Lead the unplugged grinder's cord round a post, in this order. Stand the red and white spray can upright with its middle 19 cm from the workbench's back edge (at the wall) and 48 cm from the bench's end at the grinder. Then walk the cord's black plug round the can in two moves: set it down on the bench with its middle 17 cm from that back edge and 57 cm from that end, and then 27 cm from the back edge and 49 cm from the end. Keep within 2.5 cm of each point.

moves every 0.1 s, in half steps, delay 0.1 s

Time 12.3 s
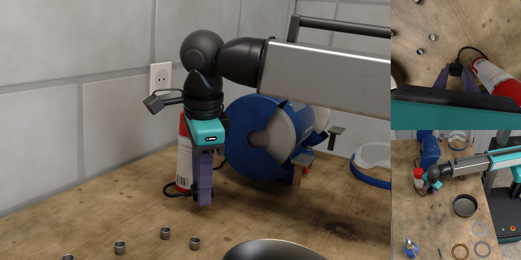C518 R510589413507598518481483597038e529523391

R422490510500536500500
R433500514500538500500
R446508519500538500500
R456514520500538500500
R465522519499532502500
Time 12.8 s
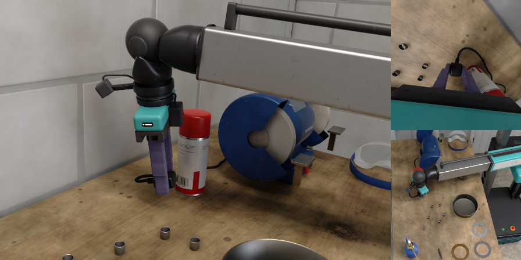C518 R492588417514598515514483597038e507521396

R473526516499524502500
R486526510500514500500
R494524504
R499516502
hold
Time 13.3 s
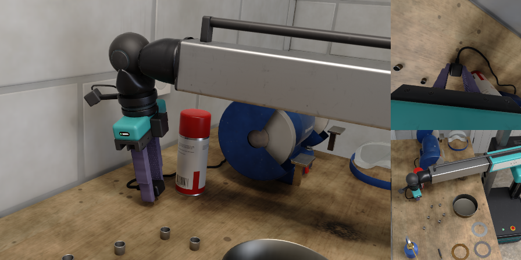C518 R487595420516598513529483594038e500526402

hold
R500500500500500500534
hold
hold
hold
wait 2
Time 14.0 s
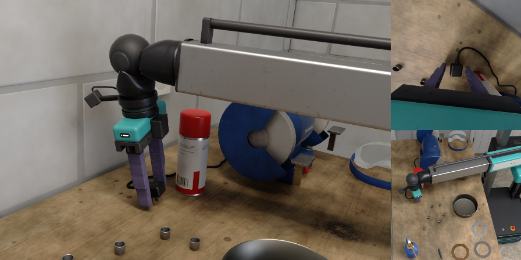C518 R488595420516598513529483594072e500527402

hold
hold
hold
hold
hold
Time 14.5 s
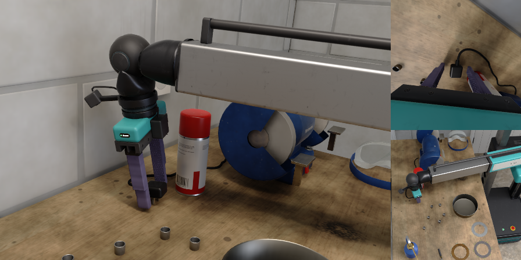C518 R488595420516598513529483594072e500527402

R504500501510498497483
R508500501518498496460
R507500498516498497460
R503498499506498500460
R499498502500500500500
